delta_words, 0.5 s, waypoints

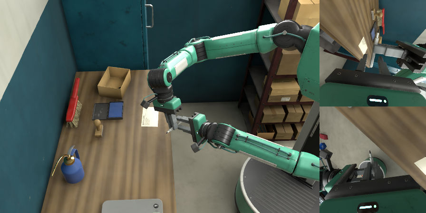R 44 925 829, 25 92 -32, -71 39 59, 9. L 72 932 852, -72 33 61, -21 -94 27, 34. Camera 1069, -1 70 71, 100 1 0

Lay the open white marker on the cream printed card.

R left 4 down 3 away 7 tipaway 1 ccw 2 tipleft 1 close 9 L right 19 up 9 near 16 tipaway 0 open 16
